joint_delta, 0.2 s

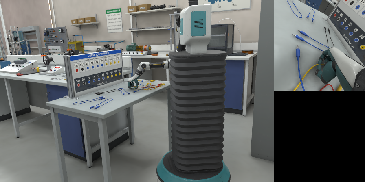R joints -3 21 93 30 -54 -8, 427 -325 780, -2 7 -100, 99 13 -1, 0, tips 18 37 105, 20 49 107, 7 45 64, -10 43 57, -22 41 52. Torso joints 432. Base. Camera 424 1598 1256, -1 -97 -25, -100 3 -6

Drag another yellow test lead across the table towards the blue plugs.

R500500500500500500512t499490502i497518501m500499506r500498507l501497506 B500500500
